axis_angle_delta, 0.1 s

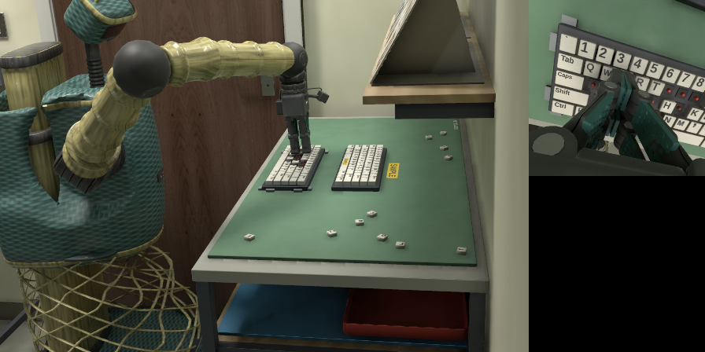R 627 -139 47, 6 0 -100, -9 -100 0, 0. Base. Camera 805 -1936 600, -14 93 -33, 99 13 -7

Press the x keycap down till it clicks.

position: 0.0 0.0 -0.2; rotation: -0.38 -0.92 -0.05 0.6
base: 0.0 0.0 0.0
